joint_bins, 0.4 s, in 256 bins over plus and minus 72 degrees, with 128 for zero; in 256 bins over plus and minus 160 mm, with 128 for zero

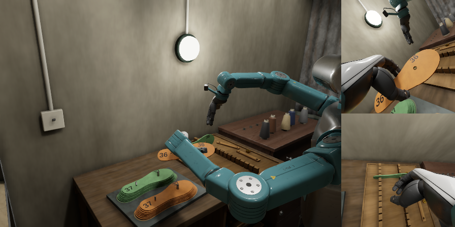R joints 120 7 -99 67 93 -90 121, 594 -17 218, -1 42 -91, 52 -77 -36, 13, tips 15 32 125, 24 61 126, 7 61 126. L joints 75 59 -59 87 121 -48 -41, 586 228 163, 17 -45 -88, -54 70 -46, 54, tips 15 -10 124, 23 -81 125, 6 -77 125. Torso joints 265. Base. Camera 115 996 614, 55 -78 -30, -81 -58 0

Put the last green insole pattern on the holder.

126 138 105 144 95 150 91 35 128 128 128 128 128 128 128 128 128 142 144 105 142 73 127 196 105 128 128 128 128 128 128 128 128 128 127 128 128 128
